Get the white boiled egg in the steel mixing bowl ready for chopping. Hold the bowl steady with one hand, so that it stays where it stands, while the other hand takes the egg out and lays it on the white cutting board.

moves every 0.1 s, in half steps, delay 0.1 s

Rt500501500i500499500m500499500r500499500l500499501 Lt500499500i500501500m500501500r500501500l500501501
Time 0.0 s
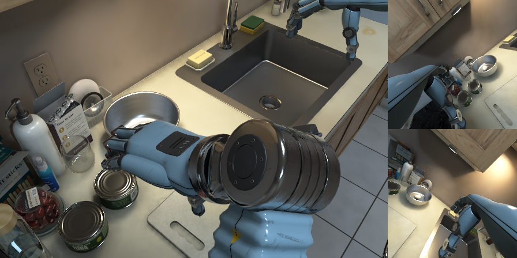C547 R562593399500600500426500567108t516523626i525655627m507655627r489656622l472656603e634607379 L484598318500600500574500432108t516477626i525345627m506345627r489344622l472344603e499603239

R488506502500498500500t500508502i500488500m500488500r500488500l501493503 L497504508500504500500t500492502i500512500m500512500r500512500l500507503
R468516503501496502500t500510502l500491503 L492512520500508500500t500490502l500509503
R443528508501492502500t500511500i500488500m500488500r500488500l500488501 L486526537503514501500t500489500i500512500m500512500r500512500l500512501
R422538512502488504500t500511499i500488500m500488500r500488500l500489500 L481536553503520501500t500489499i500512500m500512500r500512500l500511499
R412544513503486505500t500511499i500489500m500489500r500489500l500490499 L476540562503524501500t500489499i500512500m500512500r500512500l500511499
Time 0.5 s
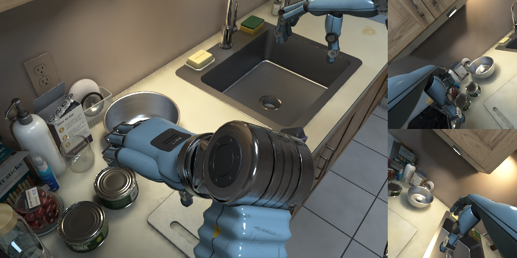C547 R553597400499600501423499564091t516534628i525642627m506642627r489642622l473643607e632608380 L482602324500600501568501427091t516466628i525358627m506358627r489358622l472357607e497605239

R409546512503486505500i500495500m500495500r500495500l500496500 L474542566503524501500i500512500m500512500r500512500l500511500
R409546512503488505500t500507499i500497500m500497500r500497500l500498500 L475544568503524501500t500493499i500512500m500512500r500512500l500512500
R409546512503488505500t500504500i500499500r500499500e465510511 L475544568503526501500t500491500i500512500m500512500r500512500l500512500
R409546512501486506500i500497500m500498500l500499500e464510510 L474544566504526500500t500488500i500505500m500505500r500505500l500505500
R409544512501486506500t500501500i500499500m500499500 L474544566505526502500t500488500i500505500m500505500r500505500l500504500e483522527
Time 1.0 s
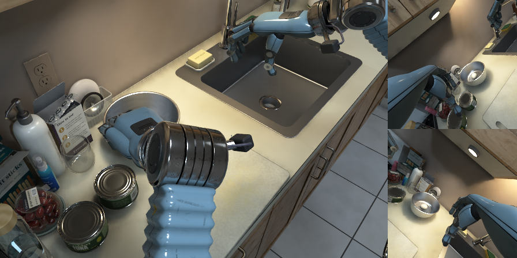C547 R525611404495600502415495553071t516545628i525632627m506632627r489633622l473636607e620612385 L474615344500600502547502412055t516450628i525379627m506378627r489378622l472376606e490613247

R407546513503486505500 L475544568504524503500t500499500i500501500m500501500e485522533
R407546513504486507500i500501500 L475544568504524503500t500498500i500506500m500504500e485524540
R408546515503486505500 L475544568504526500500t500495500i500502500m500502500e483530545
R410544514503486505500 L475542568504526500500t500495500i500501500e486532550
R409544512503488505500 L474544566504524503500t500495500e490530557
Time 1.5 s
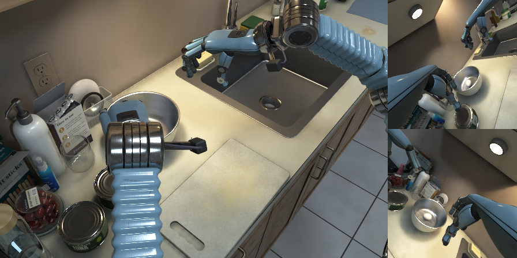C547 R500623408491600503409490541070t516545628i525632627m506632627r489633622l473636606e605617387 L467627362500600505524505403044t516442628i525383627m506382627r489381622l472378606e486620260

R408546515503488505500 L475544568504524503500t500497500i500503500m500502500e494532562
R407546513504486507500 L475544568503526501500t500493499i500506499m500504499e502532572
R409546512504486507500 L475544565503526501500t500499500i500501500m500501500
R410546514503488505500 L479546559504524503500i500497500m500498500
R409544512503486505500 L481546551504522503500t500503500
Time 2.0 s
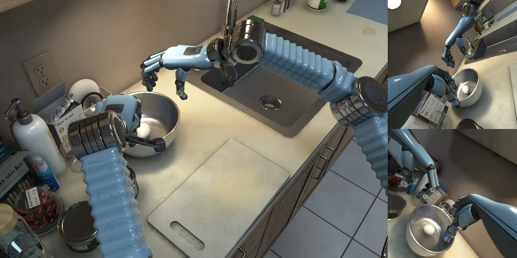C547 R475636412487599504405486529070t516545628i525632627m506632627r489633622l473636606e584625384 L460639381501600507500507400038t516438628i525384627m506383627r489381622l472378606e487628280

R419546509504488507500 L485546535503516501500
R435548509503490505500 L489546526
R456540507502494504500 L494540514
R474534502 L498528505
R490522503 L500516500
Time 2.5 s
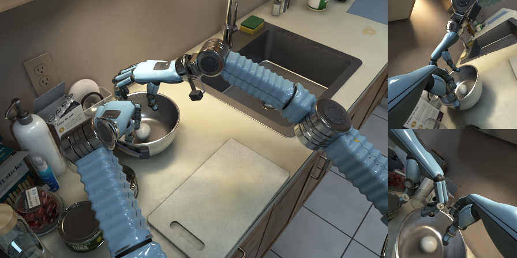C547 R459648413484599504404483521070t516545628i525632627m506632627r489633622l473636606e568634377 L458651387501600508493509401042t516440627i525382627m506382627r489381622l472378606e488635288

hold
R502500499 L502500499
hold
hold
L500502500t500499500i500501500m500501500r500501500l500501500
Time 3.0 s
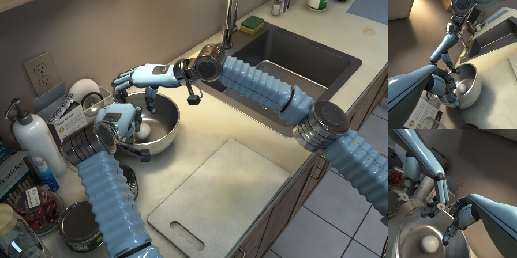C547 R459649414483598504404483521070t516545628i525632627m506632627r489633622l473636606e568635378 L458651387501600509493509401042t516440627i525382627m506382627r489381622l472378606e488635287

L501514502t500495499i500505500m500505500r500505500l500505500
L504526503
L504536503t500495499i500505500m500505500r500505500l500505500
L504538503t500499500i500500501m500501500r500505500l500505500
L505532504t500498500i500502500m500501500
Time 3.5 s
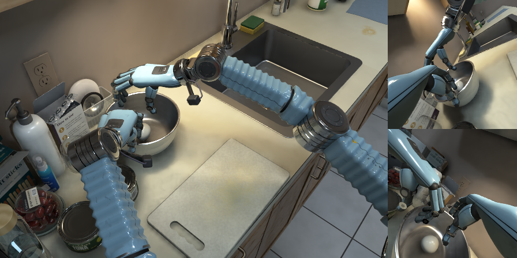C547 R459649414483598504404483521070t516545628i525632627m506632627r489633622l473636606e568635378 L458659388501600509493509401030t516434626i525388627m506387627r489387622l472385606e485640285

L504522503t500498500i500502500m500503500l500502500e495506496
L503510501i500502500m500501500
R502498499 Li500502500m500502500
Li500501500
hold
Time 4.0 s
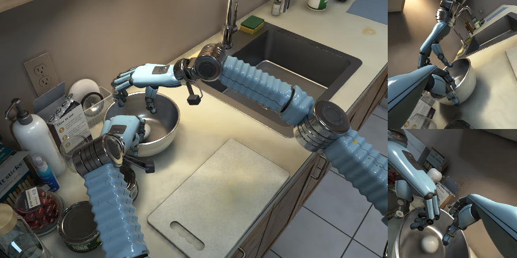C547 R459649414483599504404483521070t516545628i525632627m506632627r489633622l473636606e568634378 L459662388501600509493509401026t516432626i525390627m506389627r489389622l472387606e485641284

Lt499501501i501504500m500503500
Lt500497500i500504499m500504499
Li500504499m500504499
Lt501495500i500504499m500504499
Lt501495500i500504499m500504499
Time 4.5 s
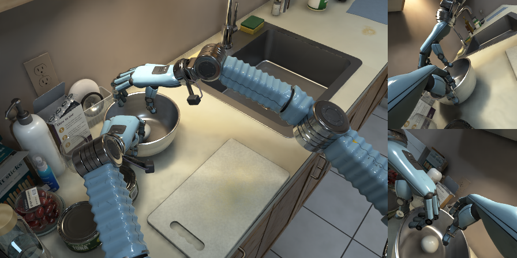C547 R459649414483598504404483521070t516545628i525632627m506632627r489633622l473636606e568634378 L459662388501600509493509401019t516429627i525395627m506394626r489389622l472387606e485641284

Lt501494499i500504499m500504499
Lt501493499i500504499m500504499
Lt501493499i500504499m500504499
Lt501493498i500504498m500504498
Lt500496499i499504499
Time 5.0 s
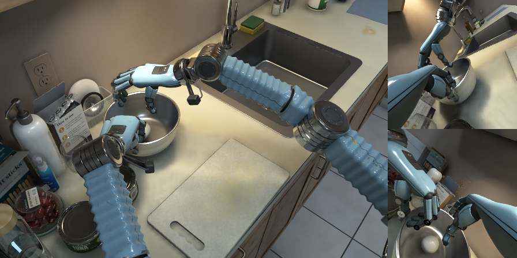C547 R459649414483599504404483521070t516545628i525632627m506632627r489633622l473636606e568634378 L459662388501600509493509401004t518420626i525400625m506399625r489389622l472387606e485641284

hold
Lt500498500m500502500
Lt501497499m500501500
hold
hold
R502518499t500505500i500495500m500495500r500495500l500496500
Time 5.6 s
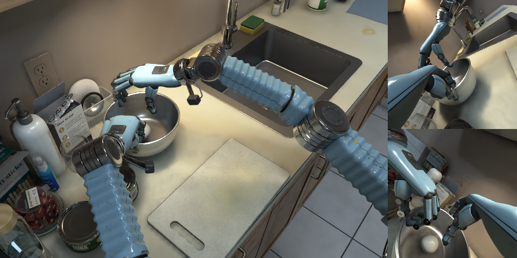C547 R459649414483598504404483521070t516545628i525632627m506632627r489633622l473636606e568634378 L459662388501600509493509401003t518419626i525401625m506399624r489389622l472387606e485641284

R502542499
R504566498t500505500i500495500m500495500r500495500l500496500
R504578495t500501500i500499500m500499500r500496500l500496500e528532532 L500500500
R504576495t500506500i500496500m500498500e525528525
R503564496t500503500i500498500m500499500
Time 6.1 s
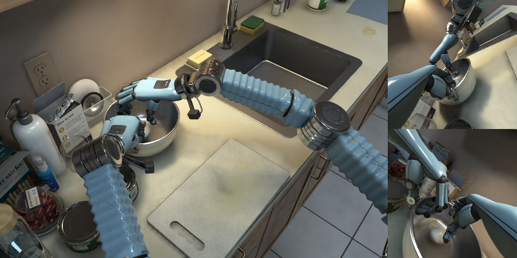C547 R459662413483599504404483521060t516551628i525627627m506627627r489627622l473630606e573640384 L459662388501600509493509401003t518419626i525401625m506399624r489389622l472387606e485641284

R504548498t500507500i500495500m500497500
R504532498t500499500i500501500m500499500
R504514498i500501500
R502504499
hold
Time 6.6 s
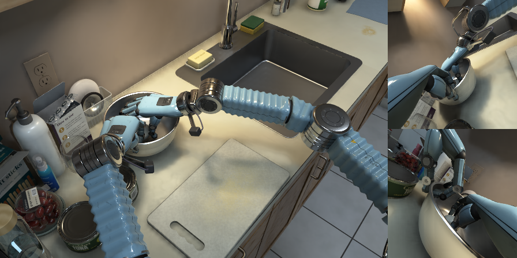C547 R460674413483598504404483521055t516553628i525625627m506625627r489626622l473629606e576645387 L459662388501600509493509401003t518419626i525401625m506399624r489389622l472387606e485641284

hold
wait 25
Rt500507499i500493500m500493500r500493500l500494500
Rt500501500i500499500m500499500r500494500
Rt500503500i500498500m500499500r500494500l500494500
Rt500505499i500495500m500495500r500495500l500496500
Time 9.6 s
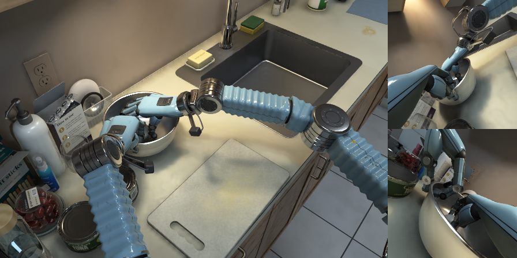C547 R460674413483598504404483521049t516557628i525622627m506622627r489620622l473623606e576645387 L458662388501600509493509401003t518419626i525401625m506399624r489389622l472387606e485641284

Rt500505500i500495500m500495500r500495500l500496500
Rt500505499i500495500m500495500l500496500
Rt500501500i500499500m500499500r500497500l500496500
Rt500502500i500499500
Rt500503500i500498500m500499500r500498500l500498500
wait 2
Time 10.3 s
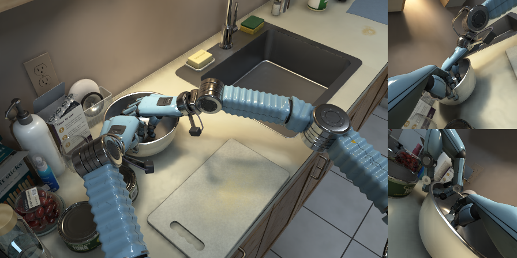C547 R460674413483598504404483521039t517562627i525618628m506618628r489613622l472616606e576645387 L458662388501600509493509401003t518419626i525401625m506399624r489389622l472387606e485641284

hold
R502476499
R506450499
R511420499
R518404500
R536404499e521448498
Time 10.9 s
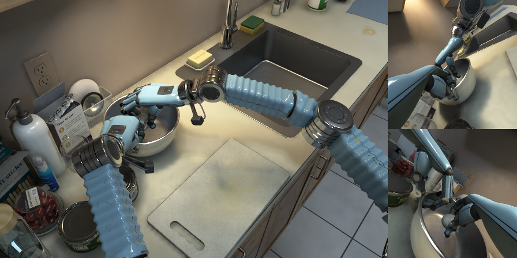C547 R462659413483598504404483521039t517562627i525618628m506618628r489613622l472616606e576639385 L458662388501600509493509401002t518419626i525401625m506399624r489389622l472387606e485641284

R557418501
R582444504
R597472503
R603492493
R602502478
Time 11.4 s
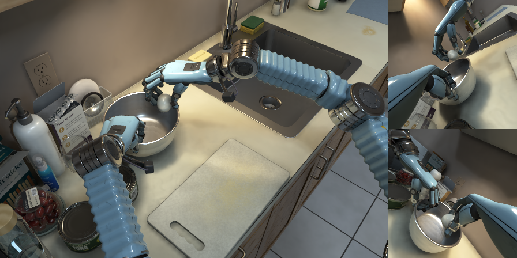C547 R484646413483598505404482521039t517562627i525618628m506618628r489613622l472616606e598632392 L459662388501600509493509401003t518419626i525401625m506399624r489389622l472387606e485641284

R592510456e605496515
R579516436e590490504
R563518417
R553520407 L502498499
R546522403
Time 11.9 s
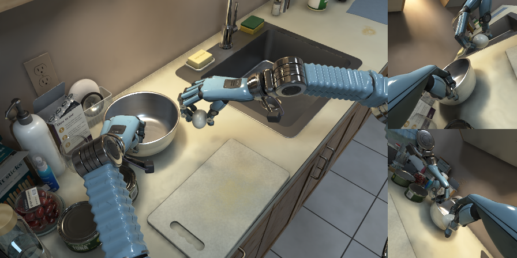C547 R504650395482598505404482522039t517562627i525618628m506618628r489613622l472616606e621630394 L459662388501600509493509401003t518419626i525401625m506399624r489389622l472387606e485641284

R544522404
R543528405
R541536411e522494495
R532548431e517498498 L499500498
R522554452
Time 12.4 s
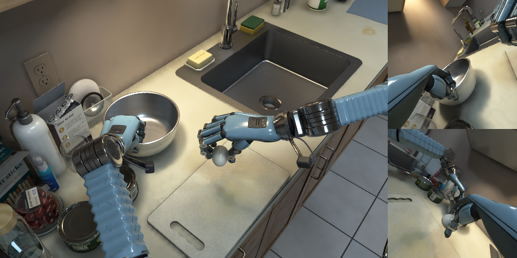C547 R515659372482598505404482522039t517562627i525618628m506618628r489613622l472616606e629629393 L459662388501600509493509401002t518419626i525401625m506399624r489389622l472387606e485641284

R511552474
R503536489
R500520496 L502498499
hold
R502500499
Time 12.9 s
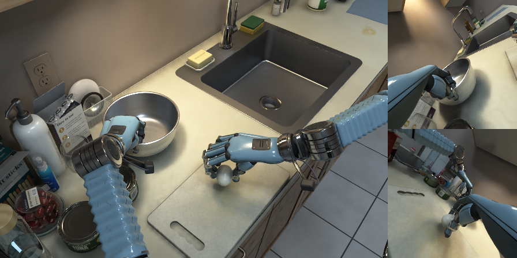C547 R516668369483598504404483521039t517562627i525618628m506618628r489613622l472616606e629632394 L459662388501600509493509401002t518419626i525401625m506399624r489389622l472387606e485641284

hold
hold
hold
R500508500
R500520500
R502522499
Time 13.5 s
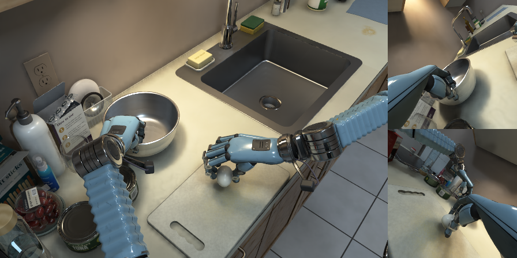C547 R516669369483599504404483521039t517562627i525618628m506618628r489613622l472616606e629632394 L459662388501600509493509401002t518419626i525401625m506399624r489389622l472387606e485641284

R502518499
R500514500
R500510500
hold
hold
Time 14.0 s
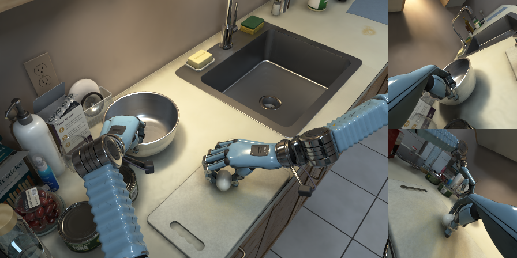C547 R516673369483598504404483521039t517562627i525618628m506618628r489613622l472616606e628634395 L459662388501600509493509401002t518419626i525401625m506399624r489389622l472387606e485641284

hold
Rt500499500i500501500m500501500r500502500l500502501 L500498500t500499500i500501500m500501500
R500496500t500489501i500510501m500510501r500513501l500510502 L500496500t500499500i500501500m500501500
R502492499t500479500i500520500m500519500r500517501l501521502 L502494499t500502500i500498500m500498500r500498500l500498500
R501484497t500479500i500521500m500520500r500521502l501523500 L502488499t500504500i500496500m500495500r500495500l500495500
R501468497t500483499i500515499m500514499r500519499 L502472495t500508502i500488501m500488501r500489500l500490500
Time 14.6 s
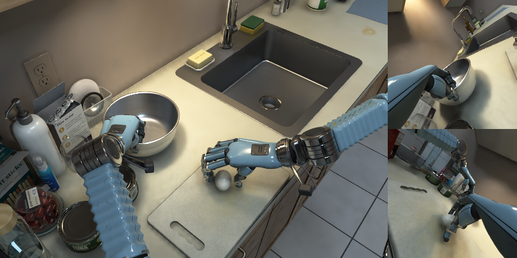C547 R516671369483598504404483521074t517545628i525636628m506636628r489630624l473636609e629634394 L459661388501600509493509401006t518421626i525399625m506397625r489387622l472385606e485640284

R500448500m500507499 L502454490t499525502i500477502m500483503r500480500l500482500
R502428499l499505498 L499434485t499524501i500479502m500483502r500484500l501486500
R502414499e501470488 L499422480t499514500m500487501r500492500l500493499
R501416497e498468488 L499420473t499507498r500503500l500502500
R499430498l500501500 L500428470r500505500l500503500
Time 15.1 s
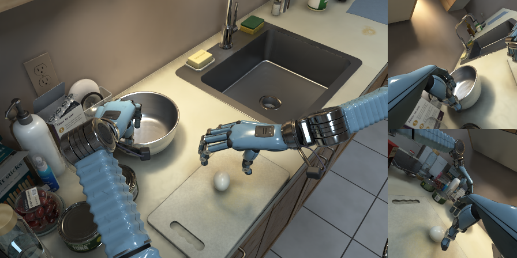C547 R516653369483599504404483521090t516536627i525642628m506642627r489643623l472646606e628627392 L458644384501600509493509401054t517446628i525375627m506376627r489370623l472369606e489631286

R500450500 L499446473
R500470500 L500466482
R500486500 L500482491
L501494497
hold
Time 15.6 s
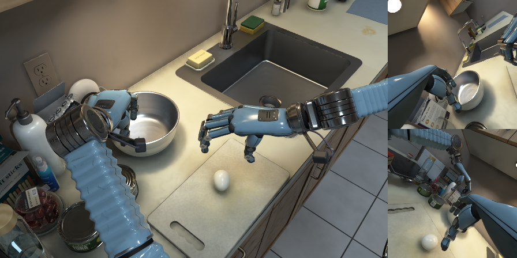C547 R516645369483599504404483521090t516536627i525642628m506642627r489643623l472646606e627625391 L458635380501600509493509401056t517447628i525375627m506375627r489374623l473371606e491627286

hold
hold
hold
hold
hold
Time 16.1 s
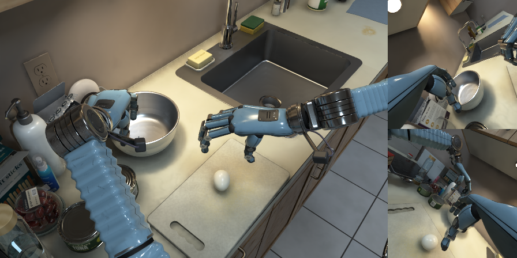C547 R516645369483598504404483521090t516536627i525642628m506642627r489643623l472646606e628625391 L458635380501600509493509401056t517447628i525375627m506375627r489374623l473371606e491627286

hold
hold
hold
hold
hold
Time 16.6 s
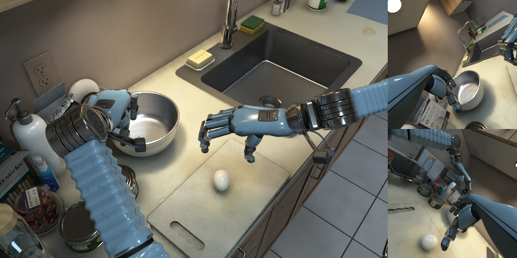C547 R516645369483598504404483521090t516536627i525642628m506642627r489643623l472646606e628625391 L458635380501600509493509401056t517447628i525375627m506375627r489374623l473371606e491627286

done
